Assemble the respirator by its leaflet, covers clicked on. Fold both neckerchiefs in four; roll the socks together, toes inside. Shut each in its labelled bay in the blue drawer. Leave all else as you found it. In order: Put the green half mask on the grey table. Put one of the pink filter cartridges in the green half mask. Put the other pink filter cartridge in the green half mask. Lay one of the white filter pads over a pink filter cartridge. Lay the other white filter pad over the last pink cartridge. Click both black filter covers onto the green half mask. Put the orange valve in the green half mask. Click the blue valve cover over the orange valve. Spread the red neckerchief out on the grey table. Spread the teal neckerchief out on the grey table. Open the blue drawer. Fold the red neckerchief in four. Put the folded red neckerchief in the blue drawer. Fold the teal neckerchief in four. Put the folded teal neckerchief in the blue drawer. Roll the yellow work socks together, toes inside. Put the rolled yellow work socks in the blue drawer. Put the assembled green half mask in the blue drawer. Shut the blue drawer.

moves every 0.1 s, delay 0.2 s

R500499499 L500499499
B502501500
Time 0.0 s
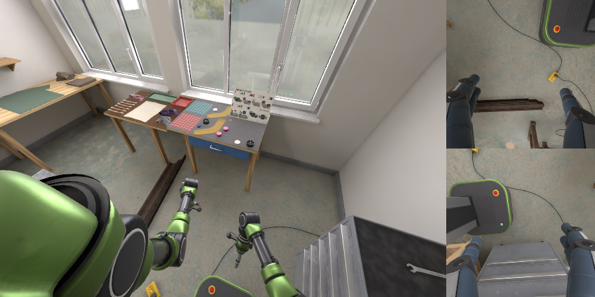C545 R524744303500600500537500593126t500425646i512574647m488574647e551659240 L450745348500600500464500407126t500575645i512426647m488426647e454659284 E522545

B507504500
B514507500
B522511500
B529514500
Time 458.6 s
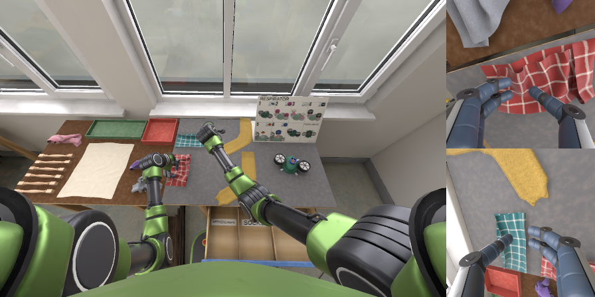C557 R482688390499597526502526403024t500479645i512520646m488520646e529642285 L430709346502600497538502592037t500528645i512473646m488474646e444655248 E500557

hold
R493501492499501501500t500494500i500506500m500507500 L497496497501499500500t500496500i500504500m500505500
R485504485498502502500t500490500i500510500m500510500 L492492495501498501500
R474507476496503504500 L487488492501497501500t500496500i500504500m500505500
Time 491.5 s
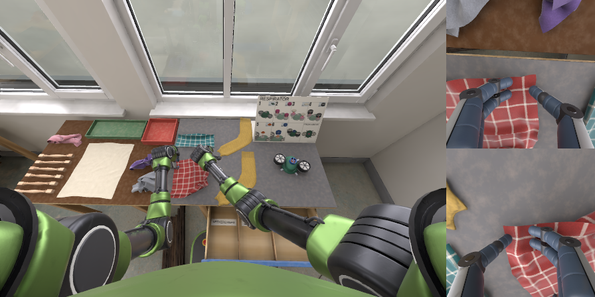C557 R478717363499600499473499404027t500478645i512521646m488522646e526643281 L429717364500600499507501600026t500522645i512479646m488478646e442654262 E500557

Lt500492498i500506499m500507499
Li500505499m500505499
Rm500499500
Rt500500501 L500502499t500500501i500501501
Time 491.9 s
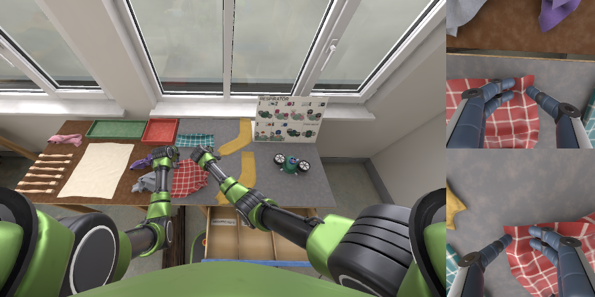C557 R477717364499600499473499404027t500478645i512521646m488522646e526643281 L429718364500600499507501600014t500515643i512484645m488484645e442654263 E500557

Lt500502501i500499501m500499501
hold
Lt500503502
R501504498t500505500i500495500m500495500 Lt500499500i500502500m500502500
L500503499t500492497i500507498m500508498
R501504498499500500500 Lt500485493i500513495m500513495
Rt500505500i500496500m500495500 L501503498t500486494i500512496m500512496
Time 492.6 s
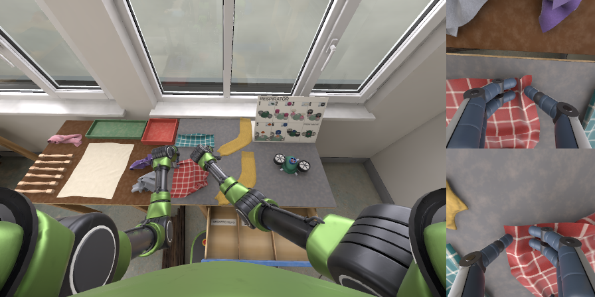C557 R477717364499600500473499404023t500479646i512520646m488519646e526643281 L429718364500600499507501600011t500514643i512485645m488485645e442654263 E500557

R501503497t500505500i500496500 Lt500490496i500509497m500509497
Rt500505500i500496500m500495500 L501502499i500507498
Rt500505500i500496500m500495500 Lt500491496
R501504497t500505500i500496500m500495500 L501503499t500490496i500508497m500509497
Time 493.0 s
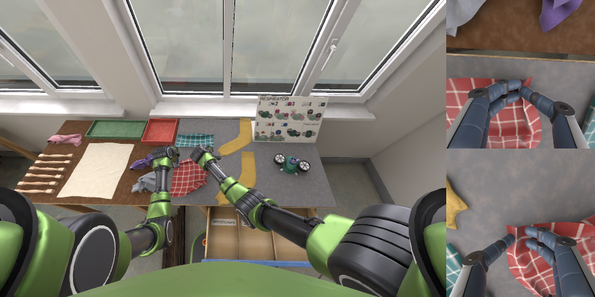C557 R478717364499600500473499404014t500484646i512515646m488514647e526643281 L429718364500600498507502600000t500506640i512493643m488492643e442654262 E500557

Rt500505500i500496500m500495500
Rt500505500i500496500m500495500
Rt500505500i500496500m500495500 Li500509497m500510497
Rt500505500i500496500m500495500 Lt500490495
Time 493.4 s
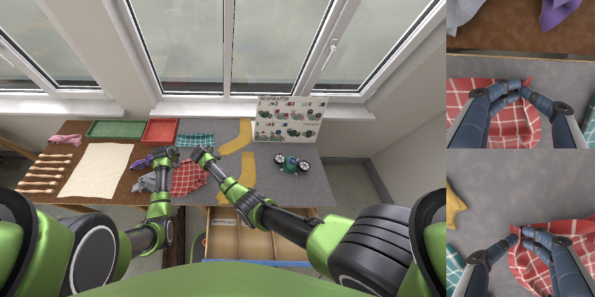C557 R477717364499600500473499404004t500488646i512510646m488509647e526643281 L429718364500600498507502600000t500506641i512492643m488492643e442654263 E500557

Rt500506500i500496500m500494500
Rt500506499i500495500m500494499
Rt500505499i500495500m500498499 Lt500489495
R502504498t500502499i500495500
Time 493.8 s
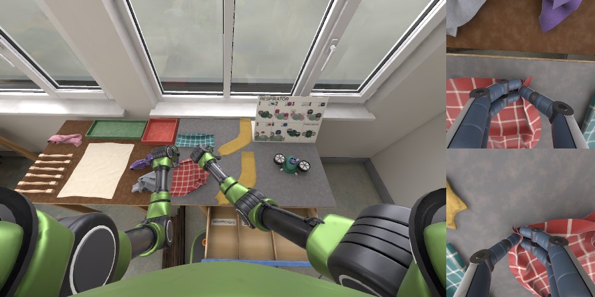C557 R477717364499600499473499404000t500491647i512506647m488506648e526643281 L429718364500600498507502600000t500506641i512493643m488492644e442654263 E500557

Rt500507497i500496498m500494497 Lm500510496
Rt500515493i500491495m500488495 Li500510496
Rt500522488i500486492m500482491
Rt500523487i500484491m500481491 L501503498
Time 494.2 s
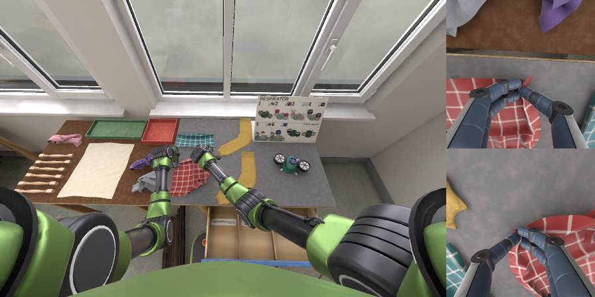C557 R477717364499600499473499404000t500491646i512504647m488505647e526643282 L429718364500600498507502600000t500506641i512493644m488492644e442654263 E500557

Ri500485492m500482491
hold
R501504498
hold
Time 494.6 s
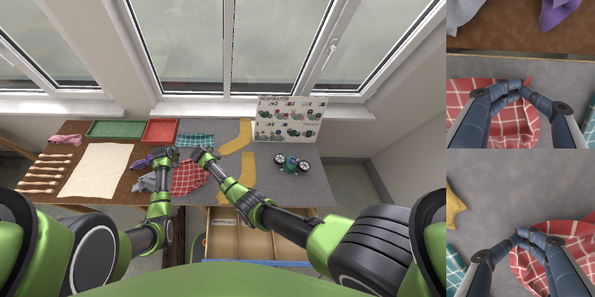C557 R478717364499600499473499404000t500492645i512503646m488503647e526643281 L429718364500600498507502600000t500506641i512493644m488492644e442654263 E500557

hold
hold
hold
hold
L501504498
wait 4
L501503498
R501503497
hold
hold
hold
R501503498
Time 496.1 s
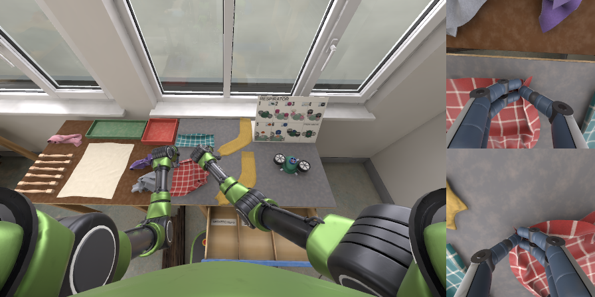C557 R478717364499600499473499404000t500492645i512503646m488503647e526643281 L429718364500600498507502600000t500506641i512493644m488492644e442654262 E500557

L501502498
L501501499
hold
Lm500511496
L501500498
hold
Lt500488494
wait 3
R501502498 L500499499
R501499498 L500496499
R501496498 L500493499i500510496
R501493498 L501490500
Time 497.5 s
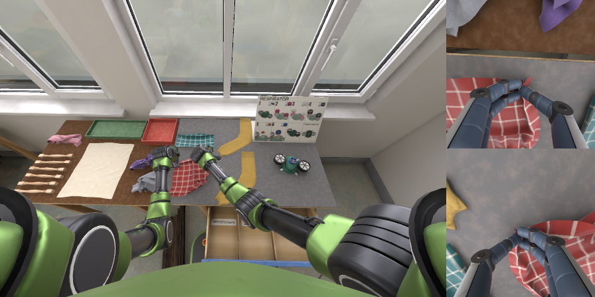C557 R478717363499600499473499404000t500492645i512503646m488503647e526643281 L429718364500600498507502600000t500505641i512493644m488493644e442654262 E500557

R501490499 L501489499
R501490499 L501489499
R501492499 L501490499
R501494499 L501493500i500510496
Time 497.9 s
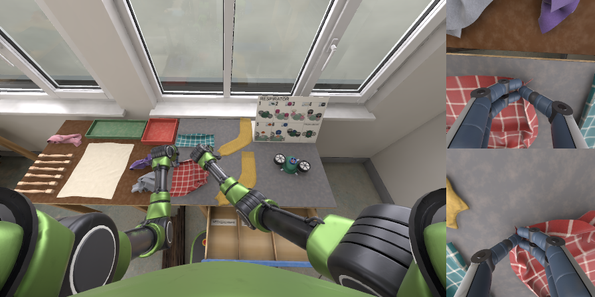C557 R478715364499600499472499404000t500493645i512503646m488503647e526643281 L429715365500600498507502600000t500505641i512493644m488493644e442654263 E500557

R501496499 L501496500
hold
L501498499m500511495
hold
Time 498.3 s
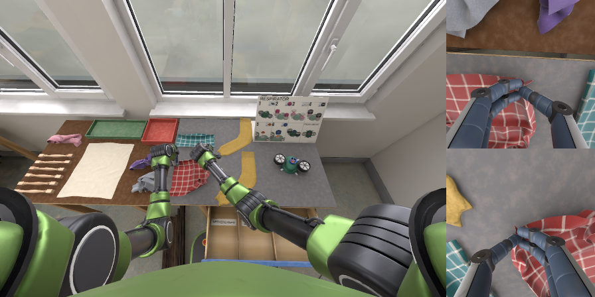C557 R478713363499600499473499404000t500493645i512503646m488503647e527644280 L429713364500600498507502600000t500505641i512494644m488493644e442654262 E500557

hold
Lt500488494
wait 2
R501491498500497500500 L500492498501501500500
R501483496500495500500 L499483496501502500500
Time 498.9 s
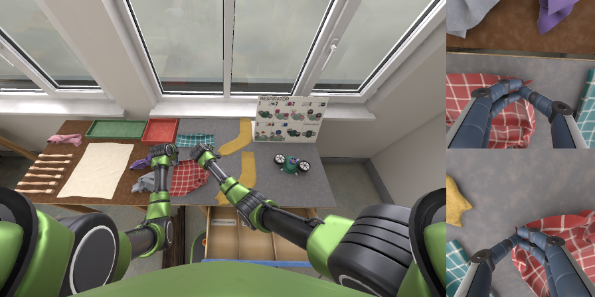C557 R478713364499600499473498404000t500493645i512503646m488503647e526644281 L429713365500600498507502600000t500505641i512494644m488493644e442654263 E500557

R502473494501492500500 L499473495501503500500
R503466492501490500500 L499466494
R503461492501489500500 L499461494501503500500
R503458494501489500500 L499458495501503500500
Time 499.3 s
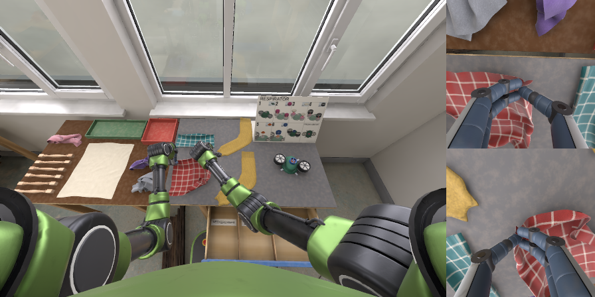C557 R478706363500600499480499402000t500493645i512503646m488503647e529645278 L429705364500600499510501600000t500505641i512494644m488493644e442654261 E500557

R503457495500491499500 L498457497
R503456497500492499500 L498456498500502501500
R502456499500494500500 L499456499500502500500
R502456501500495500500 L500456501
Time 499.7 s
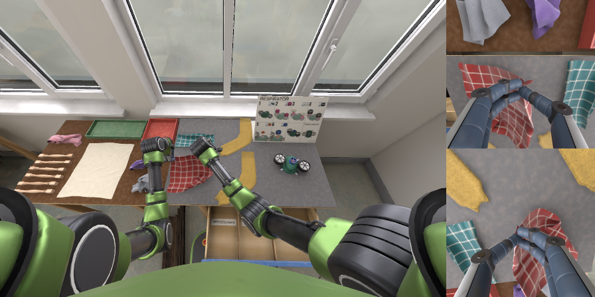C557 R479691360500600500492500400000t500493645i512503646m488503647e531647275 L428691361500600500512500599000t500505641i512494644m488493644e442654261 E500557

R502456502 L500456503500501500500
R502456504500498500500 L500456504
R502457505 L500457504
R502457505 L500457505
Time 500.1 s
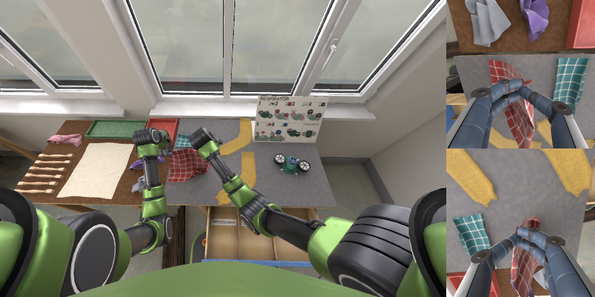C557 R479675361500600500497500400000t500493645i512503646m488503647e530645277 L427674363500600501514499599000t500505641i512494644m488493644e441653266 E500557

R502460505 L500460505
R502464504 L500464504
R502470503 L500470503
R502477502 L500477502
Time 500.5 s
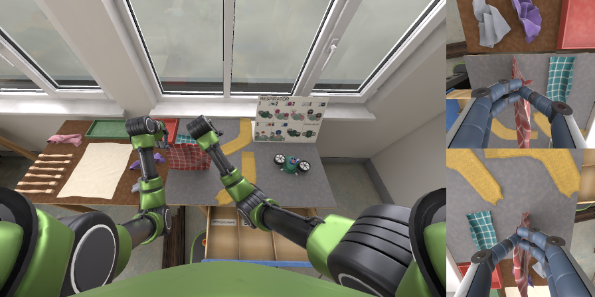C557 R479663364500600500496500400000t500493645i512503646m488503647e526643283 L427663366500600501514499599000t500505641i512494644m488493644e439651274 E500557

R501486500 L501486500
R501493499 L501493500
hold
hold
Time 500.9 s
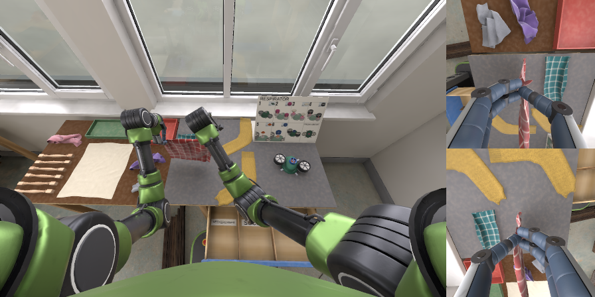C557 R480657365500600500496500400000t500493645i512503646m488503647e525641285 L427657366500600501514500599000t500505641i512494644m488493644e438650278 E500557

hold
hold
hold
hold
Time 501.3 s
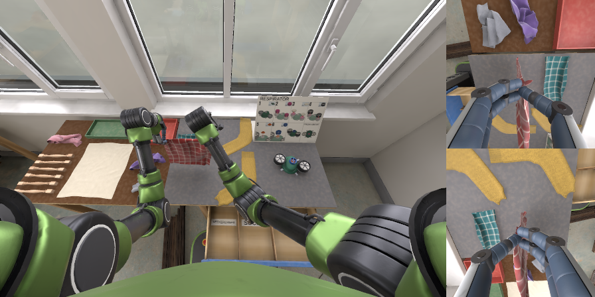C557 R480657365500600500496500400000t500493645i512503646m488503647e525641285 L427657367500600500514500599000t500505641i512494644m488493644e438649278 E500557

hold
hold
hold
hold
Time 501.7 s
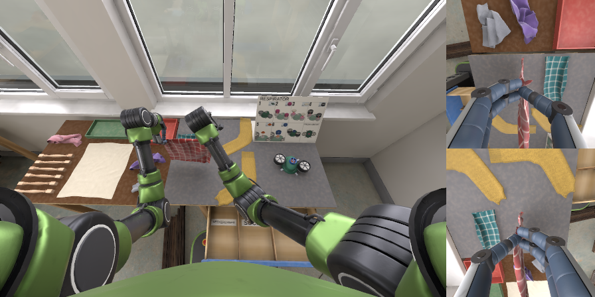C557 R480657365500600500496500400000t500493645i512503646m488503647e525641285 L427657366500600500514500599000t500505641i512494644m488493644e438649278 E500557

hold
hold
hold
hold
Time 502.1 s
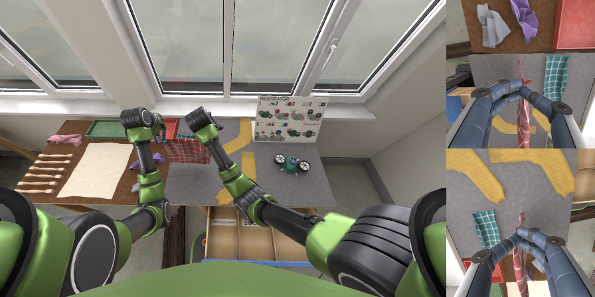C557 R480657365500600500496500400000t500493645i512503646m488503647e525641285 L427657366500600500514500599000t500505641i512494644m488493644e438649278 E500557

hold
hold
hold
hold
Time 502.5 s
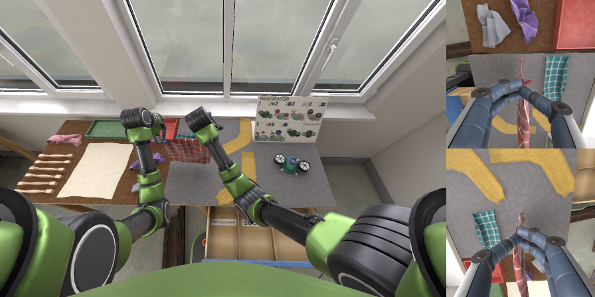C557 R480657365500600500496500400000t500493645i512503646m488503647e525641285 L427657366500600500514500599000t500505641i512494644m488493644e438649278 E500557

hold
hold
hold
hold
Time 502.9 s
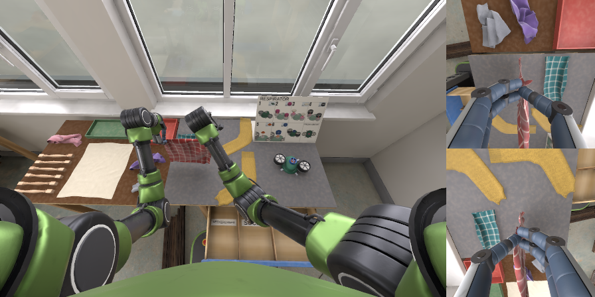C557 R480657365500600500496500400000t500493645i512503646m488503647e525641285 L427657366500600500514500599000t500505641i512494644m488493644e438649278 E500557

hold
hold
hold
hold
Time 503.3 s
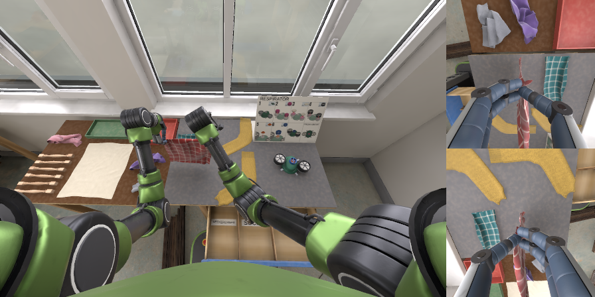C557 R480657365500600500496500400000t500493645i512503646m488503647e525641285 L427657366500600500514500599000t500505641i512494644m488493644e438649278 E500557

hold
hold
hold
hold
hold
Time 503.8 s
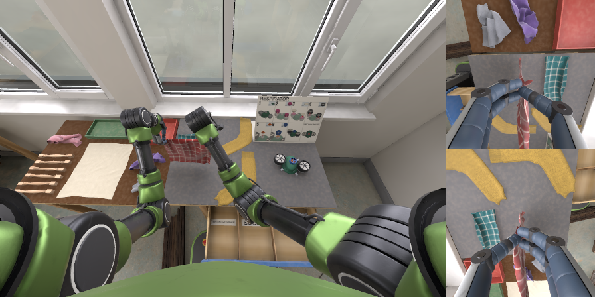C557 R480657365500600500496500400000t500493645i512503646m488503647e525641285 L427657366500600500514500599000t500505641i512494644m488493644e438649278 E500557

hold
hold
hold
hold
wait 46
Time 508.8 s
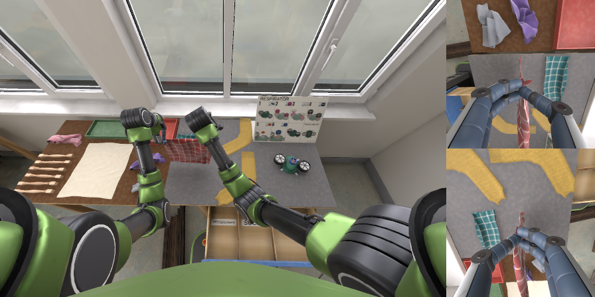C557 R480657365500600500496500400000t500493645i512503646m488503647e525641285 L427657366500600500514500599000t500505641i512494644m488493644e438649278 E500557

hold
hold
hold
hold
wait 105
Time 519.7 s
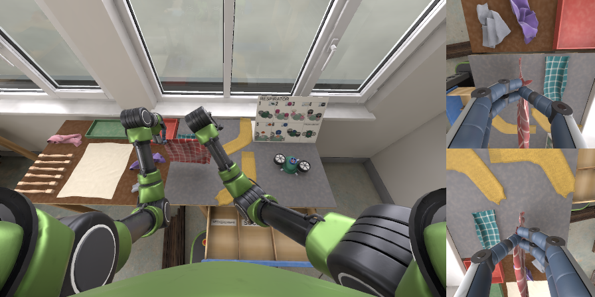C557 R480657365500600500496500400000t500493645i512503646m488503647e525641285 L427657366500600500514500599000t500505641i512494644m488493644e438649278 E500557

hold
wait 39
R500500502500499500500 L500499497
R498500504501497500500 L498499494501499499500
R497500507502495500500 L497500492501498499500
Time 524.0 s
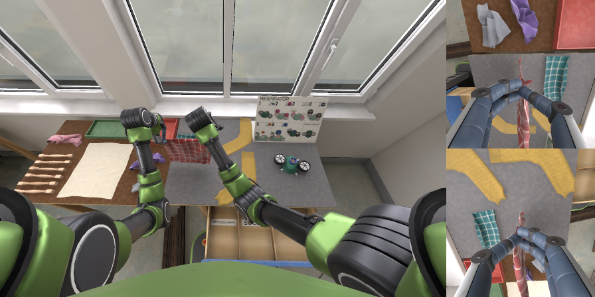C557 R479657365500600500497500400000t500493645i512503646m488503647e525641285 L427657366500600500514500599000t500505641i512494644m488493644e438649278 E500557

R496500508502494501500 L496500490502497498500
R495500509502494501500 L495500489502496498500
R494501510502493501500 L495500488502496498500
R493501511502493501500 L496501488502496498500
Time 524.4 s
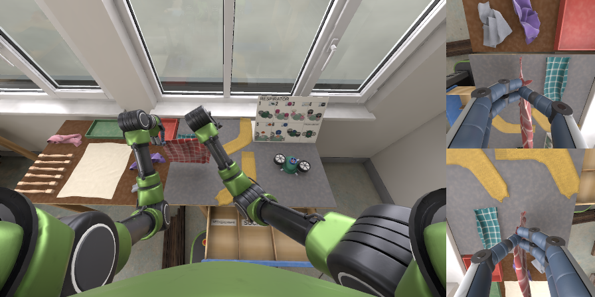C557 R478657368500600502504502400000t500493645i512503646m488503647e524640286 L425657363502600503510497599000t500505641i512494644m488493644e438650275 E500557

R493501511503493501500 L496500489502497498500
R493501511503493500500 L496501488502497498500
R492500511503493501500 L497501488502496498500
R492500511502493501500 L497501488502496498500
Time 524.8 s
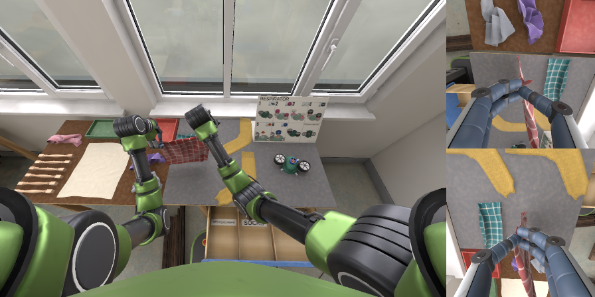C557 R475658372499600504511504401000t500493645i512503646m488503647e524639288 L423658360504600505507495600000t500505641i512494644m488493644e438652271 E500557

R492501510502493501500 L498501489502496498500
R491501510502493501500 L498500489502496498500
R490501510503493501500 L499500489502496498500
R490500510503493501500 L499501489502497498500
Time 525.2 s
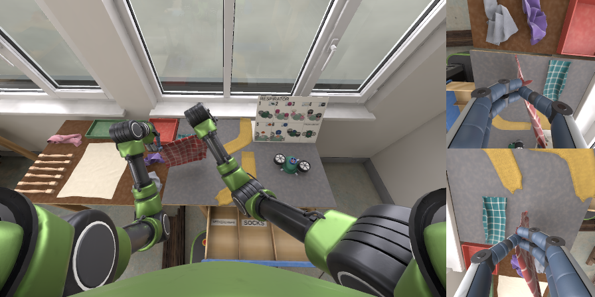C557 R472659376498600506519507402000t500493645i512503646m488503647e523638290 L422658357506600507502493600000t500505641i512494644m488493644e438653267 E500557

R489501510503492501500 L499500489503497498500
R489501510502492500500 L499501489502496498500
R489501509502493500500 L500501489502496498500
R489500509503493501500 L500501490502496498500
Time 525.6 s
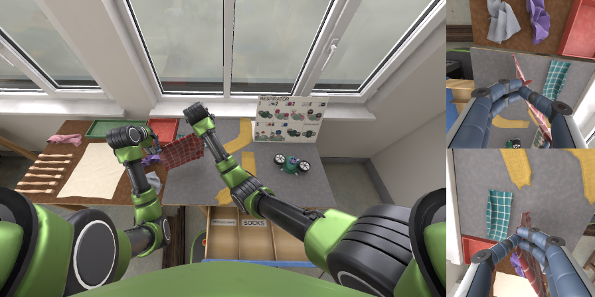C557 R468659380497600509528509404000t500493645i512503646m488503647e522636292 L422659353509599510498490599000t500505641i512494644m488493644e439654262 E500557

R489500508503493501500 L501501490502497498500
R489500508502493501500 L500501491502497498500
R490500507502494501500 L500501491502498498500
R492500506502495501500
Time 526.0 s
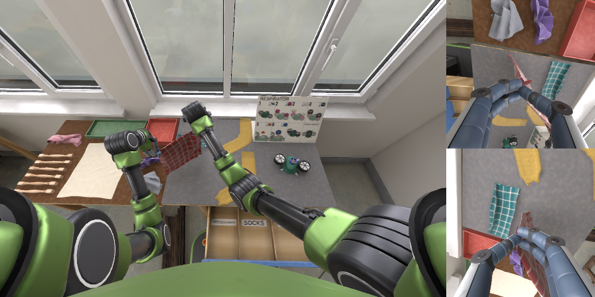C557 R464660383496599511536512407000t500493645i512503646m488503647e520634294 L422659350511599513493488599000t500505641i512494644m488493644e440654258 E500557

R494500504
R497500502501498500500
hold
hold
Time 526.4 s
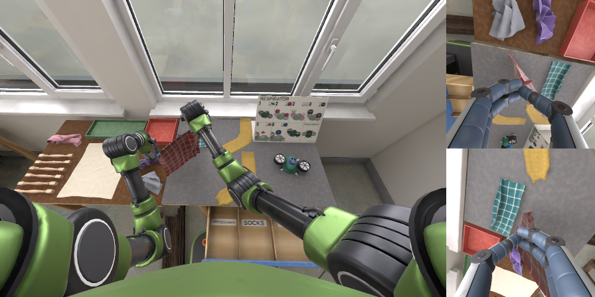C557 R461660384495599512540514409000t500493645i512503646m488504647e520633294 L422660348512598514492487599000t500505641i512494644m488493644e442655255 E500557

hold
hold
hold
R502499499
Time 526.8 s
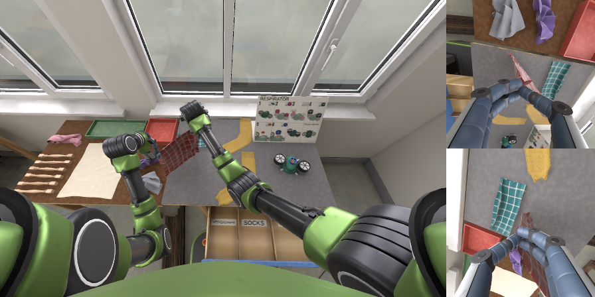C557 R461660385495599513540514409000t500493645i512503646m488504647e519633295 L421660349512598514492487599000t500505641i512494644m488493644e441655256 E500557

hold
hold
hold
hold
